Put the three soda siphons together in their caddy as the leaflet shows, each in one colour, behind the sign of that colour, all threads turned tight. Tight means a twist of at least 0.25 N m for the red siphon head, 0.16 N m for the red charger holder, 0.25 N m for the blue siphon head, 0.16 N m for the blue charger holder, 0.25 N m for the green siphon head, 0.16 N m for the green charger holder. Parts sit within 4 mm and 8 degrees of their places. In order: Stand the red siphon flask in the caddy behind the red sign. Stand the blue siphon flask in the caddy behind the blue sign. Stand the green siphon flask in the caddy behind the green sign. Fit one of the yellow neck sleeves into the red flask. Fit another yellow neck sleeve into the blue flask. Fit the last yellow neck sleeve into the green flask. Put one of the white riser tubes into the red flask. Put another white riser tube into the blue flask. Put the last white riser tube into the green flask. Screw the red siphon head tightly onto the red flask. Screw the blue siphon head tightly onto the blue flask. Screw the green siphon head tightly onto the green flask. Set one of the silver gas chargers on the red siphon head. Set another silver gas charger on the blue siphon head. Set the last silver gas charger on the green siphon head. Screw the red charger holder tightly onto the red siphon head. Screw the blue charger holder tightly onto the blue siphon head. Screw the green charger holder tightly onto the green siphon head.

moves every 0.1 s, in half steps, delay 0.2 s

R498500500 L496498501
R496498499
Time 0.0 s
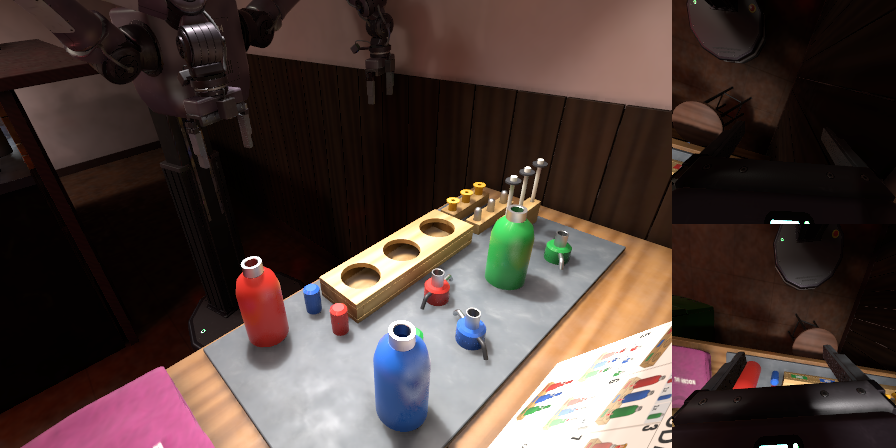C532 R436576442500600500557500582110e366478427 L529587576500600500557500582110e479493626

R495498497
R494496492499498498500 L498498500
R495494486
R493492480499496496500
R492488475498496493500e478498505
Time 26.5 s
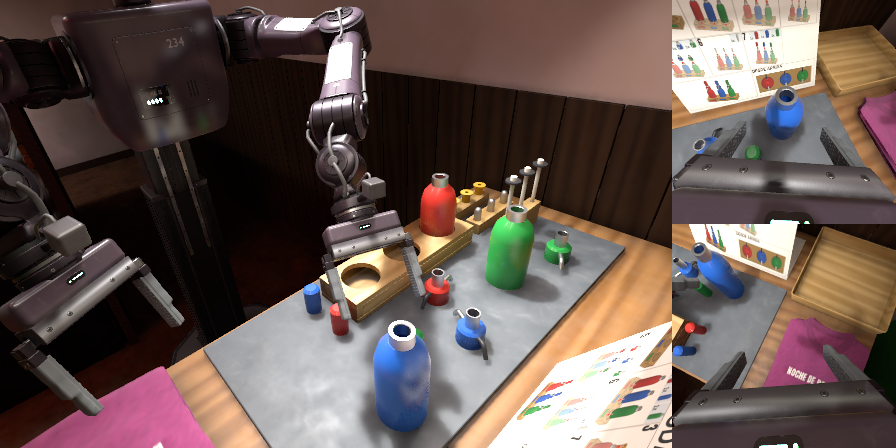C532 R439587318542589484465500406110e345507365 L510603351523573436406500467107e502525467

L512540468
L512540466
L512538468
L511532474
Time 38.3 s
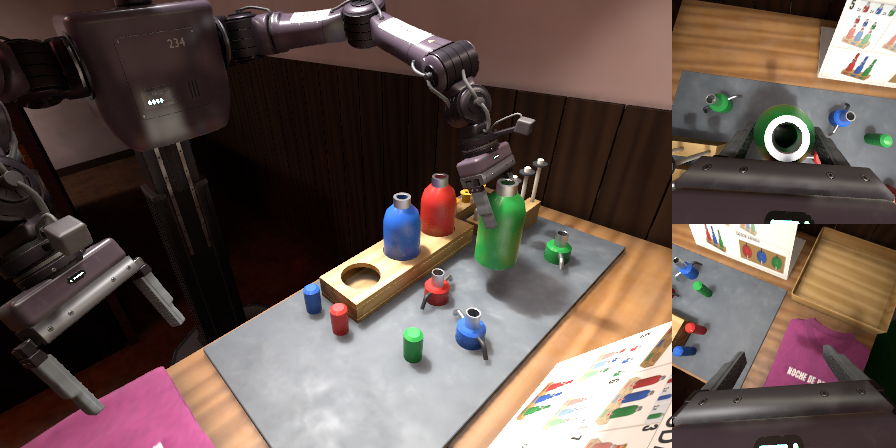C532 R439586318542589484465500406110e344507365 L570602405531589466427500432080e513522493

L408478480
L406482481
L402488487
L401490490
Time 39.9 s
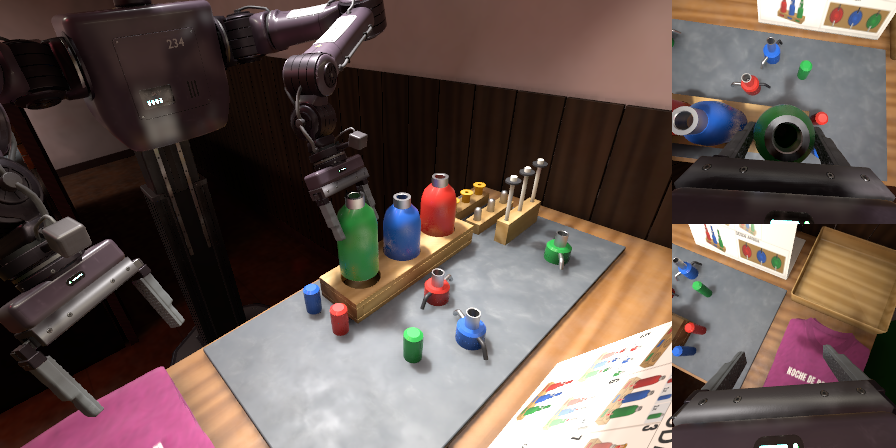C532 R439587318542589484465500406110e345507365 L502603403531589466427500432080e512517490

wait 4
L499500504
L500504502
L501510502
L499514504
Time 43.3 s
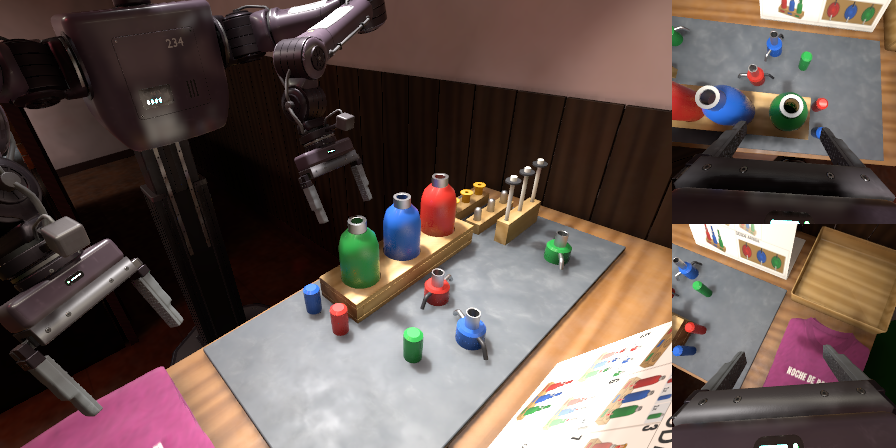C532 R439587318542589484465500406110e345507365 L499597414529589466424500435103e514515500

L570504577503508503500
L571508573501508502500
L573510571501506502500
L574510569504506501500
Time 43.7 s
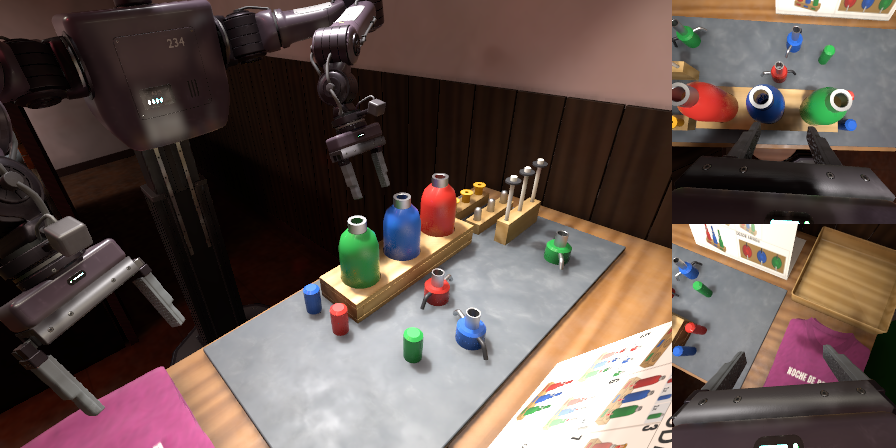C532 R439587318542589484465500406110e345507365 L513596430525591467420500440062e514518523

L574512569504506501500
L574514569504506501500
L574514569502506500500
L572516569502506500500
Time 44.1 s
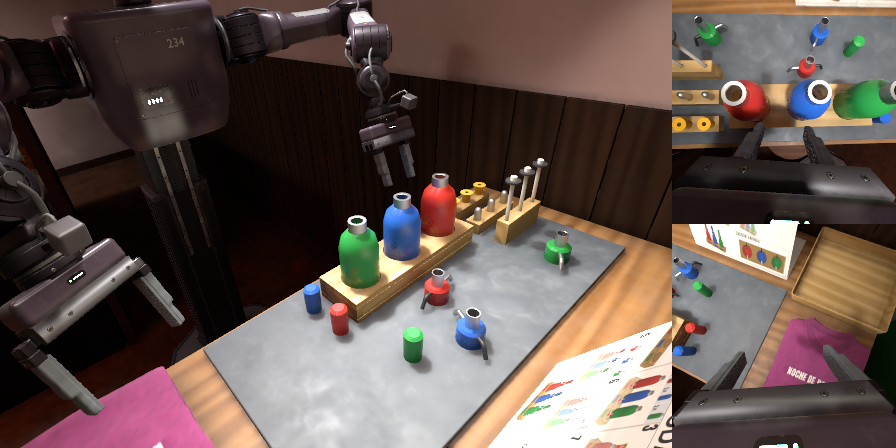C532 R439587318542589484465500406110e345507365 L527599443522592467417500444056e508523541

L572516567502506500500
L572516567504506501500
L572518567504506501500
L573520565502506500500
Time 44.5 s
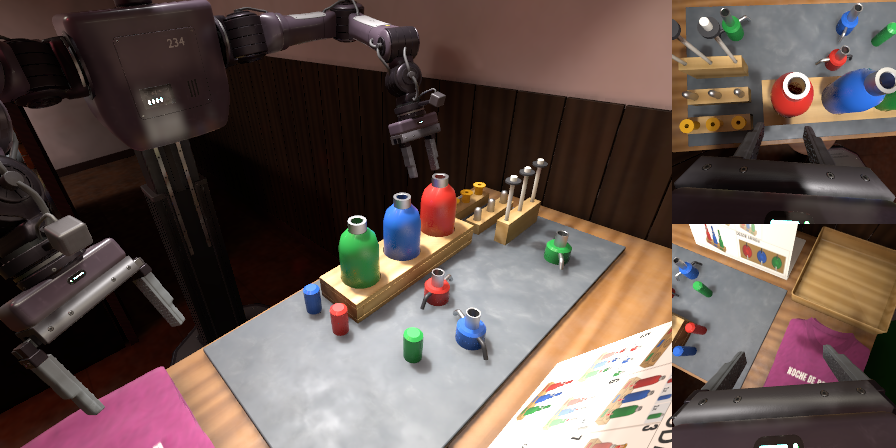C532 R439587318542589484465500406110e345507365 L546603461519593468414500448056e503526550

L573522563502506500500
L573522563504506501500
L573526563504506501500e517494471
L574528561504506501500e520494460
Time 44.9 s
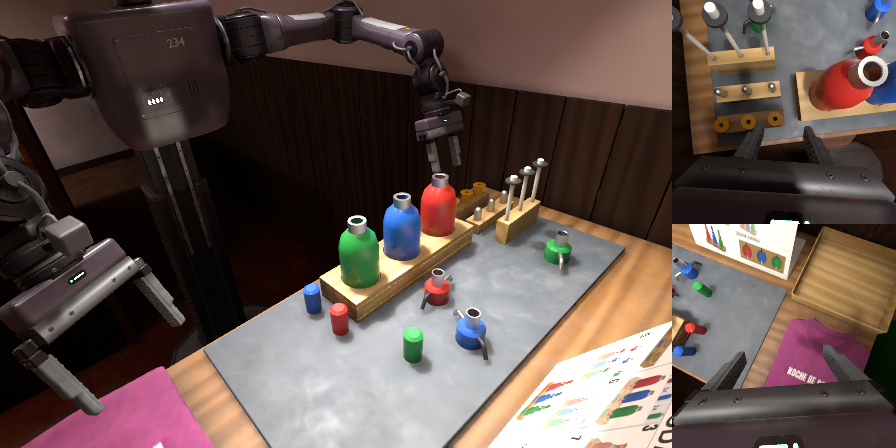C532 R440587318542589484465500406110e345507365 L561607474517593469412500452056e503526551

L571532556504508501500e527496447
L568540551504508501500e533502434
L554540540504508499500
L534540523504508499500
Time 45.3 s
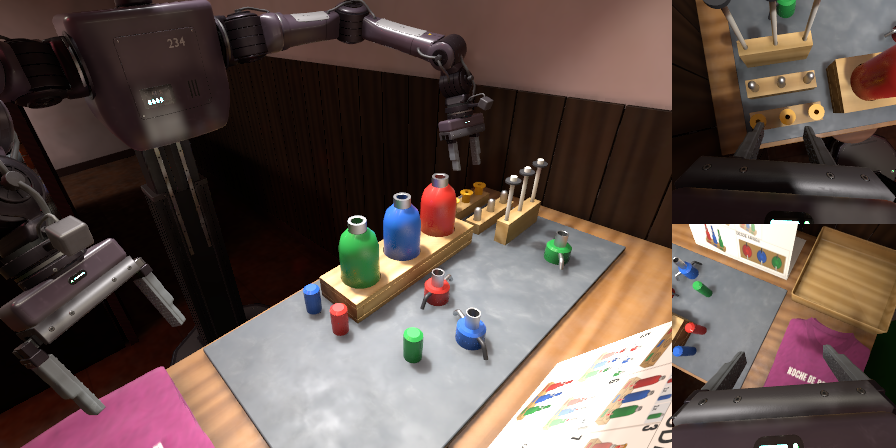C532 R440587318542589484465500406110e345507365 L580615489513595470409499458056e507526544

L515528508
L502510500
L496500501500500500500
hold
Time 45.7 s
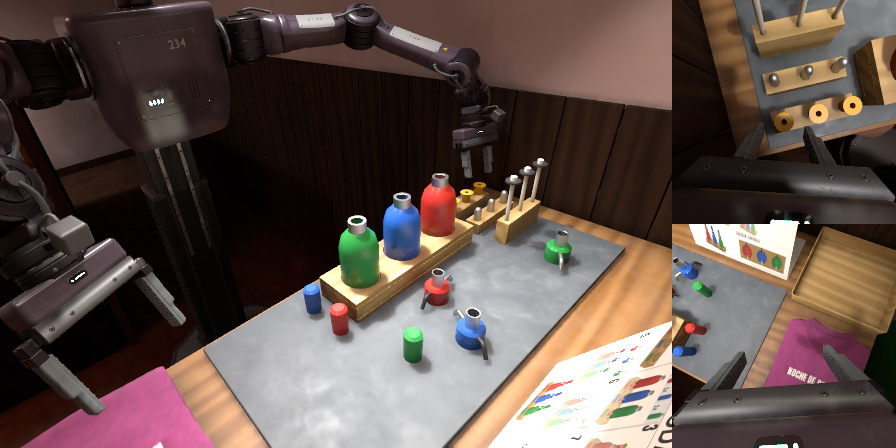C532 R440587318542589484465500406110e345508365 L589624494511595472407500463056e512528532

hold
L499512496
L502526492
L502530490
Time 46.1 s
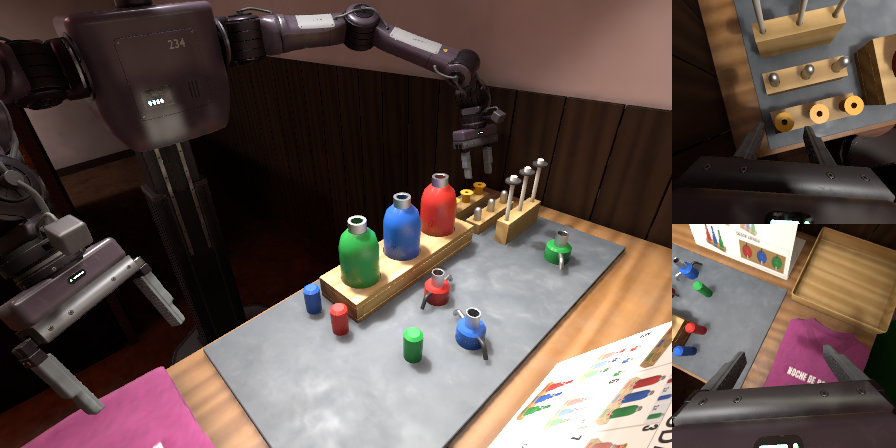C532 R439586318542589484465500406110e345508365 L589624495511595472407499463056e512528532

L500524492500500498500
L497514497
L496502499
hold
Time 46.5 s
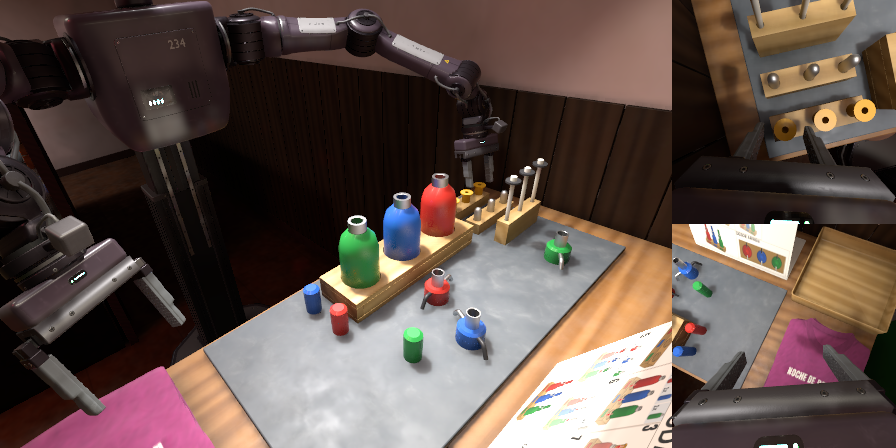C532 R440587318542589484465500406110e345508365 L590631493511595472407500463056e513531528

L496496501500500500473
hold
hold
hold
hold
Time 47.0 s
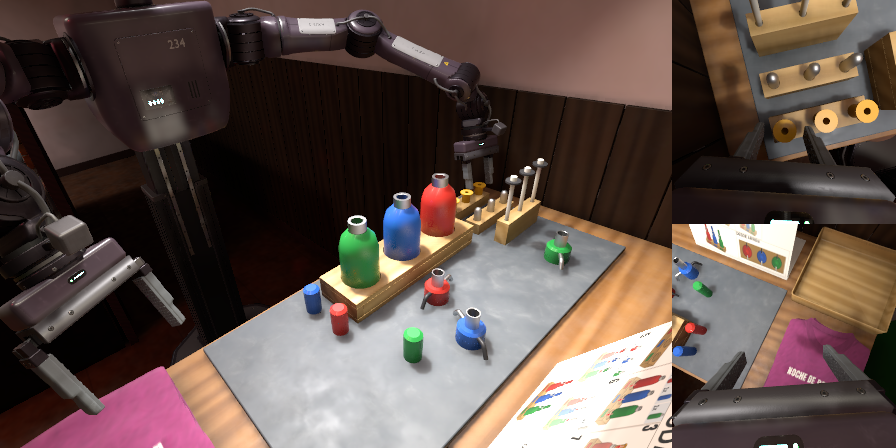C532 R440587318542589484465500406110e345508365 L590631493511595472407500463056e513532528

hold
hold
hold
L498492500
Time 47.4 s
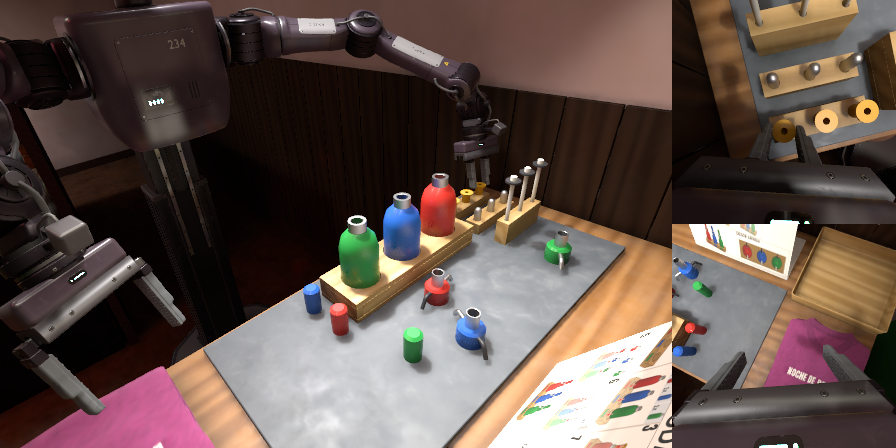C532 R440587318542589484465500406110e345508365 L590631493511595472407500463032e513532528

L498472500500500500495
L494448499
L487424493
L480408483
L467406467
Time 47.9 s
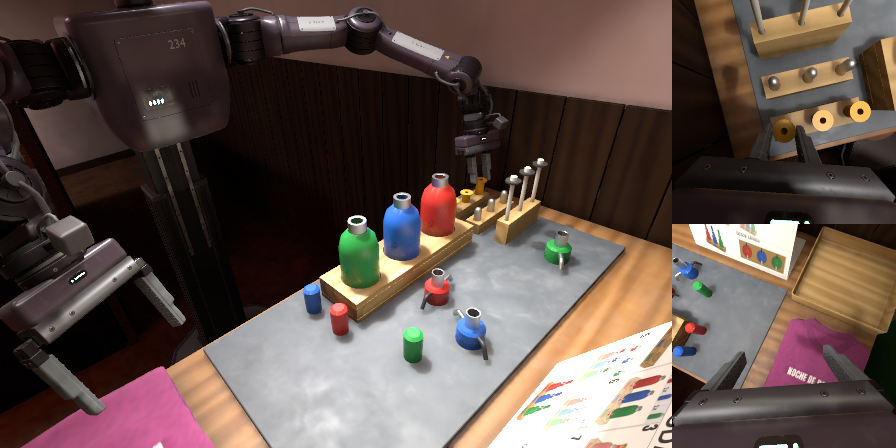C532 R440587318542589484465500406110e345508365 L590628492511596473407500463032e513529530

L456414452
L450424443
L447430438
L443434437
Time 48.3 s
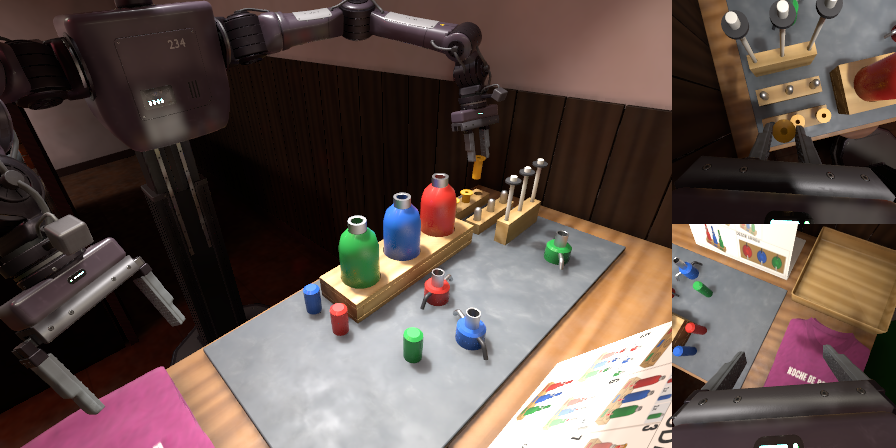C532 R439586318542589484465500406110e345508365 L584606485512595472407500463032e510522538

L442438434
L440442432
L439446430e504476483
L437448429
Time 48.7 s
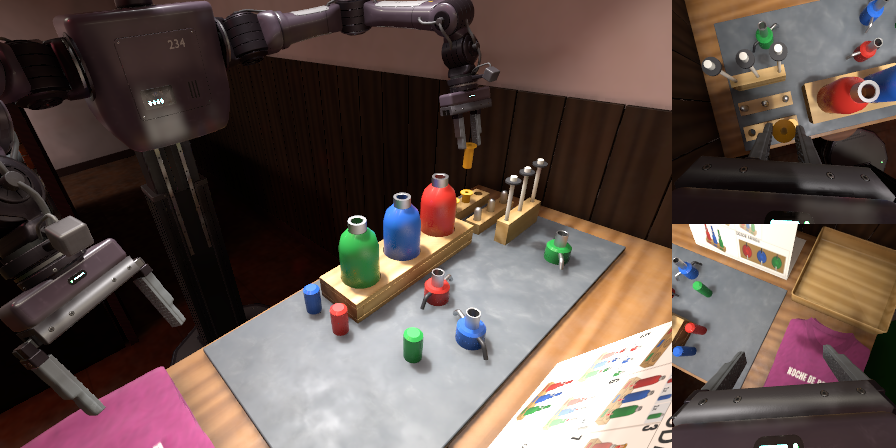C532 R440587318542589484465500406110e345508365 L572592471511595472407500463032e509520540

L437454429
L438466431
L445480439
L461502458
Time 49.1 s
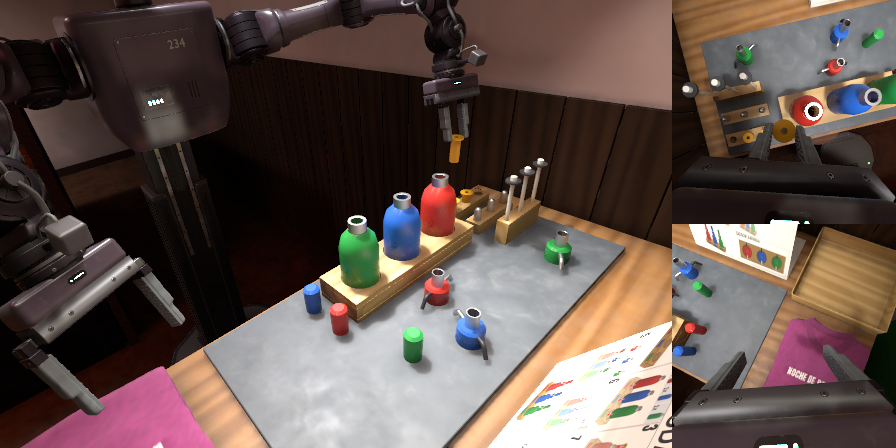C532 R439587318542589484465500406110e345508365 L559581455511596473407500463032e510515536

R498498501 L475518475
L488516489
hold
hold
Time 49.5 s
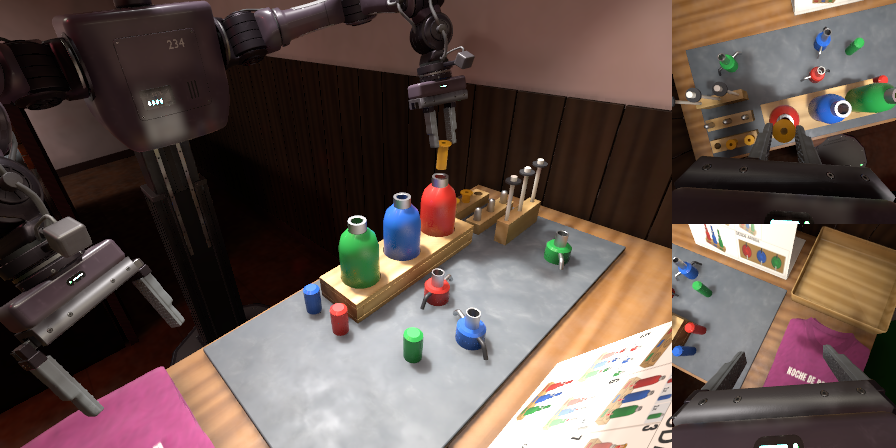C532 R439587318542589484465500406110e345508365 L550581445511596473407500463032e511514531

hold
L498500501
L499504504
L499510504
